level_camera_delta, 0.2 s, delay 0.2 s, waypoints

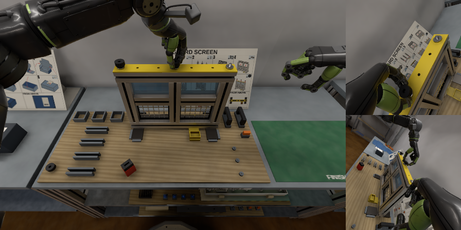R 338 283 362, -32 94 12, -88 -35 32, 25, tips 16 19 106, 17 75 108, 6 44 74, -10 40 66, -22 39 59. L 7 272 466, -1 100 -1, -50 -1 -86, 24, tips 16 -27 124, 23 -66 125, 7 -66 126, -10 -42 56, -22 -42 51. Base. Head 0 49. Camera 626, 0 75 66, 100 0 0

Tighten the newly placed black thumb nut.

R500500500500500499501t500500500i500500500m500500499r500500500l500500500 L499499501500569499486t499497499i500502499m500502499r500499500l500500500 B501500500
